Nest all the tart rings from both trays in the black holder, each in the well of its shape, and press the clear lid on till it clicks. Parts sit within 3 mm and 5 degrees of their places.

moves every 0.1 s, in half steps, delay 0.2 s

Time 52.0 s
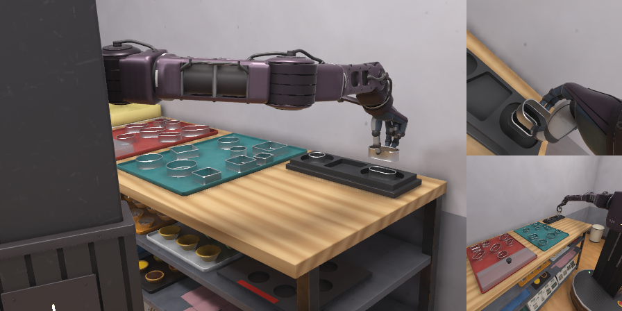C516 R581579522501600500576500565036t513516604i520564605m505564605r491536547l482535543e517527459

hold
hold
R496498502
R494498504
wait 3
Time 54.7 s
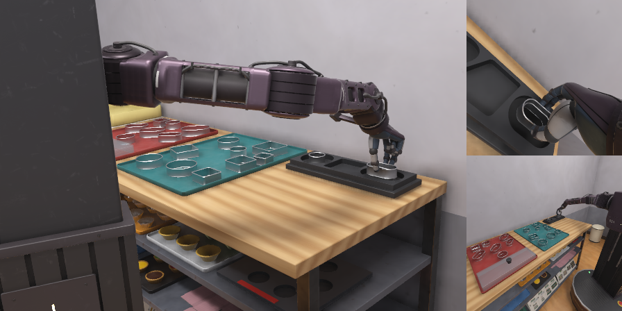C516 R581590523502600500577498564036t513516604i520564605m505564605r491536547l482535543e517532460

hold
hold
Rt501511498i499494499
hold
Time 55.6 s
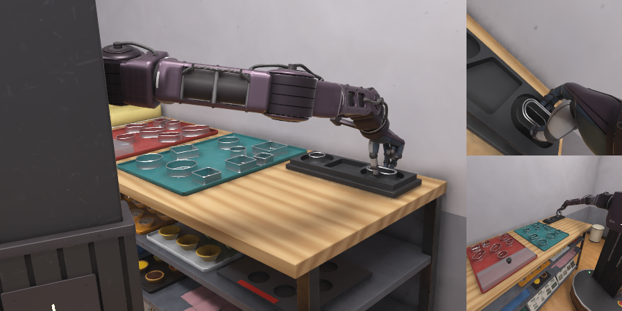C516 R581592523502600500577498564038t513515604i520565605m505565606r491536547l482535543e517533460

R496460502i500508500m500508500r500497503l501498502
R480444499500496500500r500498505l500498504
R454444494502488500500r500499503l500499503
R425458488500478502500r500500502l500500502
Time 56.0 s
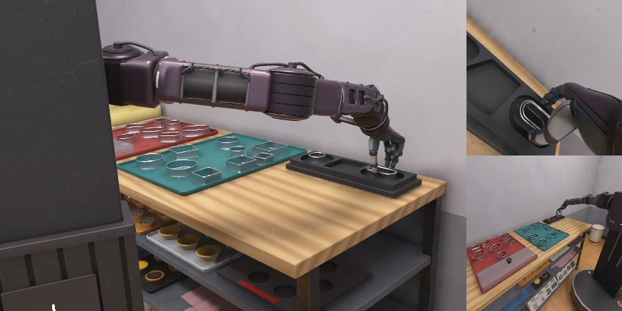C516 R580587523502600500577498564055t513506604i520573605m505573605r492534549l482534544e517530458

R403478487500470504500r500501503l500500501
R406502489500472504500l500500501
R434528492500482504500r500501503l500500501
R464534498500490502500r500500502l501500501
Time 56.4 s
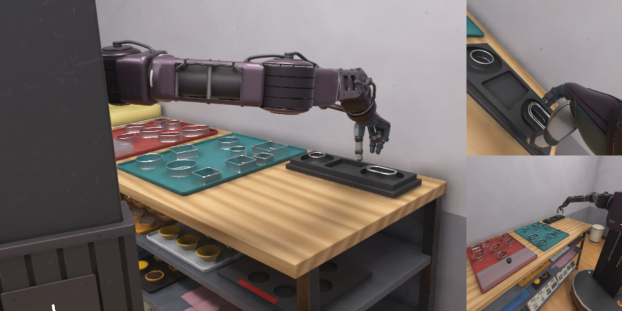C516 R564581521501600500565499576057t513504604i520574605m505574605r492534553l482533547e513527446

R486524501500496502500l501500501
Rl500500501
Rr500499501l500500501
Rl500500502
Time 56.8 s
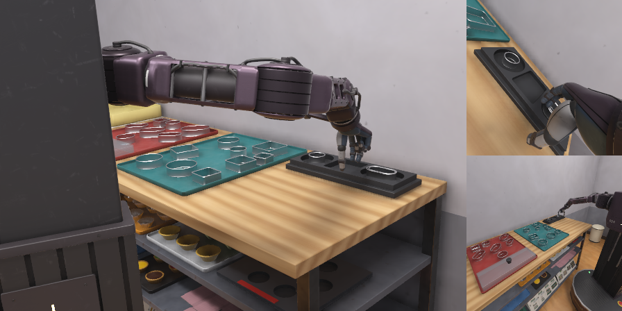C516 R560586520500600501562500578057t513504604i520574605m505574605r492534555l482533548e512529444

hold
hold
B503500503
B510501510
B521502521
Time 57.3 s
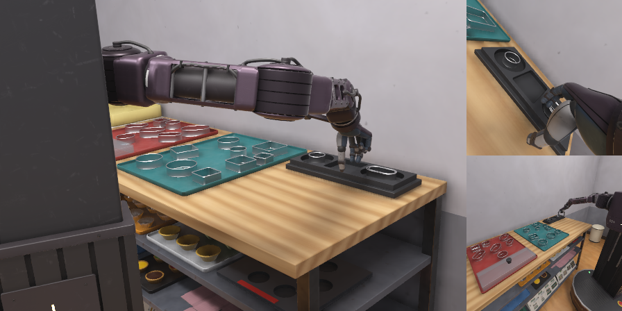C516 R559586521500600501562500579057t513504604i520574605m505574605r492534556l482533550e512529445

B532503533
B543505543
R496500504 B552506552
B560507560
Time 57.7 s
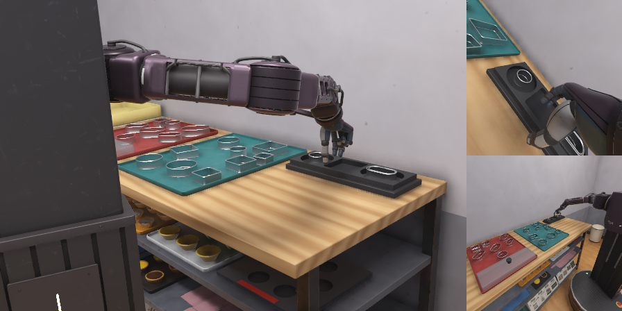C516 R545586549500600501554500584057t513504604i520574605m505574605r492534556l482533550e507529464

B565508566
B569509570
B570510571
B571510572
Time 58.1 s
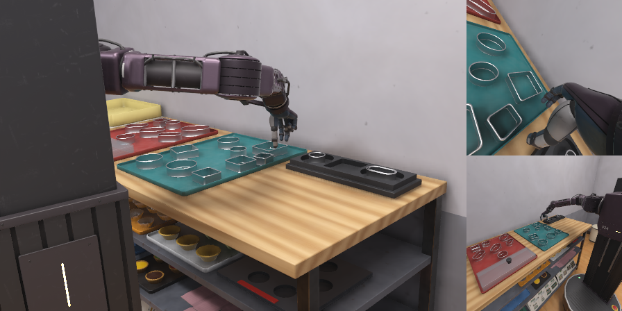C516 R511586596500600500537500593057t513504604i520574605m505574605r492534556l482533550e490529504

B568509569
B563508564
B557507558
B550506550
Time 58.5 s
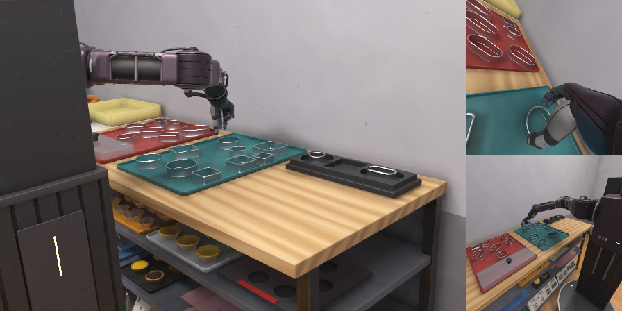C516 R473586633500600500521500598057t513504604i520574605m505574605r492534556l482533550e464529544

B540504540
B529503530
B517502518
hold
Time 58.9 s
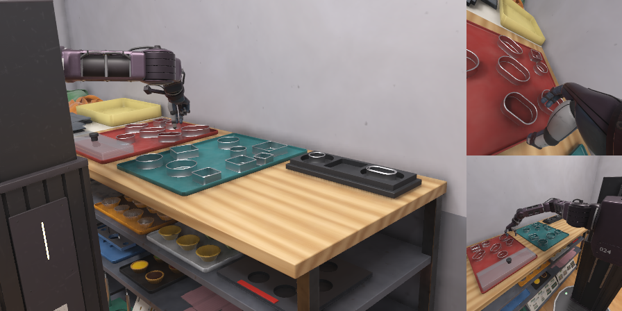C516 R440586656500600500508500600057t513504604i520574605m505574605r492534556l482533550e444529565

hold
hold
hold
hold
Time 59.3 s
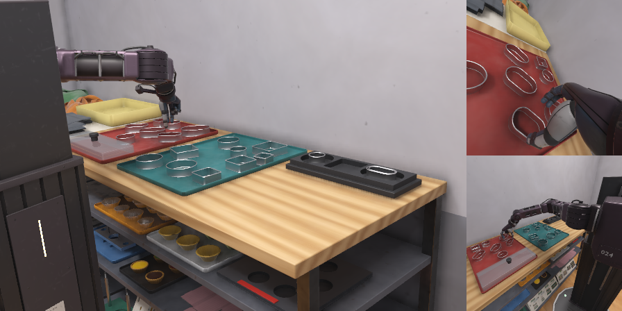C516 R439586656499600500507500600057t513504604i520574605m505574605r492534556l482533550e442529567

R498522496
R504544492500502498500
R504552492
R500540498
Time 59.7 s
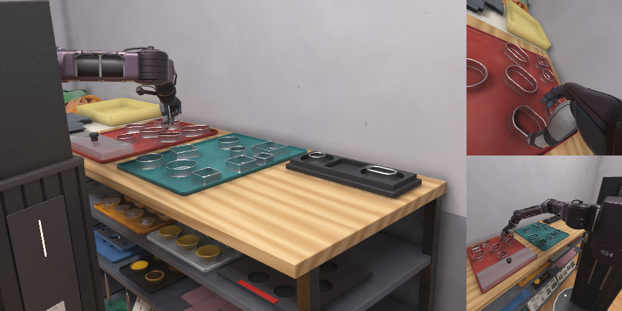C516 R440591656500600500508500600057t513504604i520574605m505574605r492534556l482533550e442530567

R498522500
hold
hold
hold
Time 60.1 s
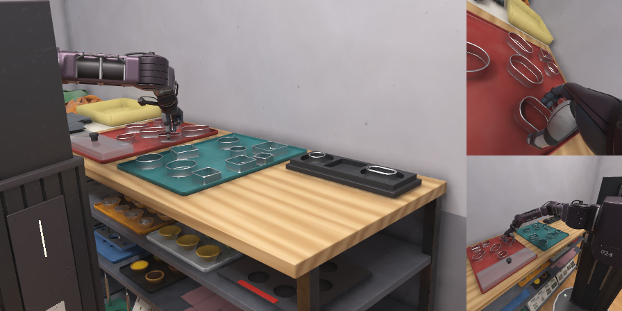C516 R440595656500600500508500600057t513504604i520574605m505574605r492534556l482533550e442533568

Rt500506500i500495500m500495500
hold
Ri500495500m500495500
Rt500505500i500495500m500495500
Rt500505500i500495500m500495500
Rt500499500
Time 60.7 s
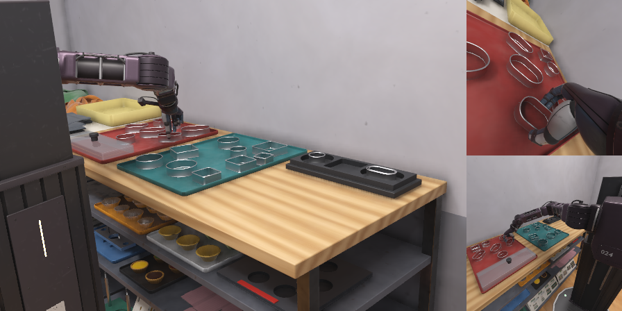C516 R440595656500600500508500600045t513510604i520567605m505567605r492534556l482533550e442533568

Rt500504500i500499500m500499500r500500499l500500499
Rt500510499i500498500m500498499r500500498l500500498
R496500498t501515499i499496500m500497499r500500497l501500498
Rt501513499m500495499l501500498
R496488500t501512498i499493499m500493498r500500498l501501498
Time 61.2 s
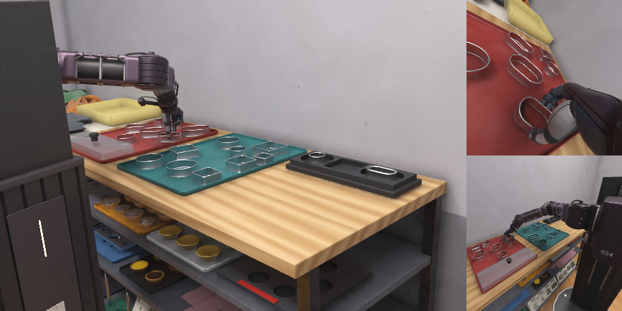C516 R440595656500600500508500600044t513512604i520567606m505568605r492534554l482533549e442533568

R498466500i500492499m500492499r500500498
R498438500r500500498l500500498
R502414498m500493499r500500498l500500498e504468492
R520416501500508500500
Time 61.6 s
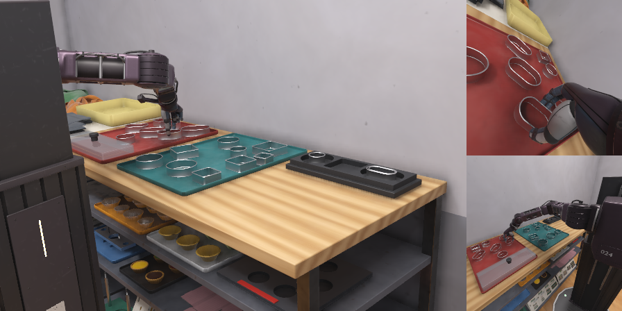C516 R440590656500600500508500600043t513511604i520566605m505567605r492534552l482534547e442530567

R554446505500518500500t501513498i499494499r500500498l500500498
R576478508498526500500
R576494508500526500500
R552498505500518500500t501513499r500501498l500501499
